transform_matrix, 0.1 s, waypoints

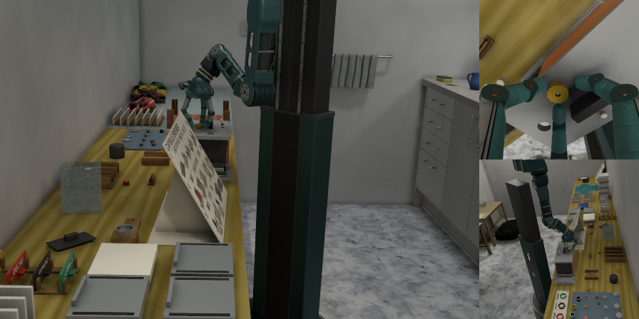R 54 -287 180, 0 0 -100, -87 49 0, 40, tips 0 -27 152, 28 16 153, -23 13 152. Base. Camera 1470 1144 620, -72 -63 -27, -67 75 3
matrix: -0.493 -0.870 -0.001 0.054 -0.870 0.493 -0.001 -0.287 0.002 0.001 -1.000 0.180; gripper: 0.040; thumb: 0.000 -0.027 0.152; index: 0.028 0.016 0.153; middle: -0.023 0.013 0.152
base: 0.000 0.000 0.000

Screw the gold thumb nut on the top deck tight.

matrix: -0.443 -0.897 -0.002 0.055 -0.897 0.443 0.000 -0.287 0.001 0.001 -1.000 0.179; gripper: 0.031; thumb: 0.000 -0.022 0.152; index: 0.023 0.013 0.153; middle: -0.019 0.011 0.152
base: 0.001 0.000 0.000
